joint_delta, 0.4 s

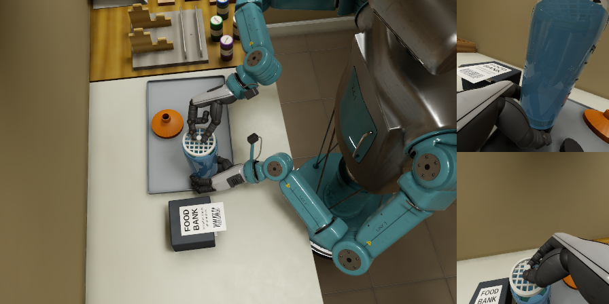R joints 93 23 -80 113 33 -80 134, 560 34 232, 33 65 -68, 89 -45 0, 1, tips 15 35 124, 16 57 125, 6 45 63. L joints 35 22 -56 109 -16 -65 125, 557 34 32, 52 -63 -57, -78 -63 0, 66, tips 16 -7 124, 22 -87 125, 4 -89 126. Torso joints 261. Base. Camera 563 512 1119, -7 -43 -90, -99 15 0

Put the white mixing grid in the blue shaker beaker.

R490501493500487504504499t501513495i502488495m500500500 L499500500497503503501485t504456490i498529496m500515498
